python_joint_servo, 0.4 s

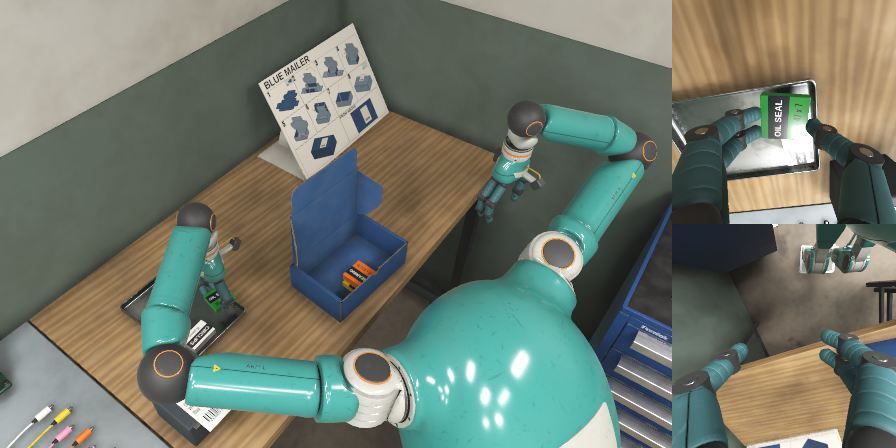R joints 136 108 -56 135 137 -110 -23, 276 -288 178, 1 0 -100, -2 100 0, 81, tips 0 -50 146, 12 48 147, -12 48 147. L joints 118 90 -73 102 105 -97 47, 504 327 67, 0 0 -100, -99 -10 1, 47, tips 0 32 145, 12 -32 147, -12 -32 146. Torso joints 341. Base. Camera -254 541 1053, 57 -40 -72, -58 -81 0
right.servo_j([2.379, 1.892, -0.975, 2.361, 2.398, -1.917, -0.400])
right.gripper.move(0.081)
right.move_thumb(0.000, -0.050, 0.146)
right.move_index(0.012, 0.048, 0.147)
right.move_middle(-0.012, 0.048, 0.147)
left.servo_j([2.060, 1.564, -1.266, 1.782, 1.839, -1.686, 0.816])
left.gripper.move(0.047)
left.move_thumb(0.000, 0.032, 0.145)
left.move_index(0.012, -0.032, 0.147)
left.move_middle(-0.012, -0.032, 0.146)
torso.move(0.341)
base.move(0.000, 0.000, 0.000)

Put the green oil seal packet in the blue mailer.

right.servo_j([2.379, 1.892, -0.975, 2.361, 2.397, -1.917, -0.401])
right.move_thumb(0.000, -0.049, 0.146)
right.move_middle(-0.012, 0.049, 0.147)
left.servo_j([2.118, 1.581, -1.173, 1.952, 1.932, -1.773, 0.635])
left.gripper.move(0.032)
left.move_thumb(0.000, 0.024, 0.144)
left.move_index(0.012, -0.024, 0.146)
left.move_middle(-0.012, -0.025, 0.145)
